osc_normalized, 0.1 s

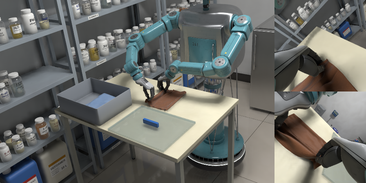R 530 -148 41, 0 -1 -100, 1 100 -1, 0, tips 16 43 122, 20 56 124, 4 53 122. L 356 -158 13, 0 -4 -100, 1 100 -4, 0, tips 15 -43 122, 20 -57 124, 4 -55 123. Base. Camera 1858 994 953, -66 -61 -44, -63 76 -12

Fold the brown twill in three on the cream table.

[0.000, 0.000, 0.000, 0.000, 0.000, 0.000, 1.00, 0.000, 0.000, 0.000, 0.000, 0.000, 0.000, 0.000, 0.000, 0.000, 0.000, 0.000, 0.007, 0.000, 0.000, 0.000, 1.00, -0.001, -0.008, -0.003, 0.000, 0.000, 0.000, 0.000, 0.000, 0.000, 0.000, 0.000, 0.000]
